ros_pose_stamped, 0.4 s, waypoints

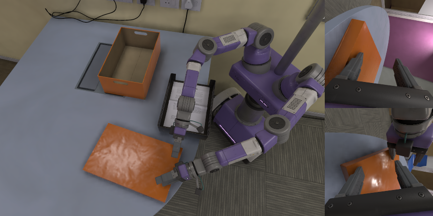R 712 72 822, 58 54 -61, 45 41 79, 72. L 836 147 826, 92 -26 -29, 28 -8 96, 71. Camera 926 324 1769, -26 -44 -86, -84 54 -2
right_pose: {position: {x: 0.7117, y: 0.0719, z: 0.8221}, orientation: {x: 0.360, y: 0.822, z: 0.405, w: 0.177}}
right_gripper: {position: 0.0719}
left_pose: {position: {x: 0.8361, y: 0.1473, z: 0.8255}, orientation: {x: 0.642, y: 0.484, z: 0.359, w: 0.474}}
left_gripper: {position: 0.0708}

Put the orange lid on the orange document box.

right_pose: {position: {x: 0.7278, y: 0.0546, z: 0.8165}, orientation: {x: 0.401, y: 0.813, z: 0.378, w: 0.189}}
right_gripper: {position: 0.0726}
left_pose: {position: {x: 0.8323, y: 0.1526, z: 0.8203}, orientation: {x: 0.657, y: 0.491, z: 0.344, w: 0.458}}
left_gripper: {position: 0.0715}
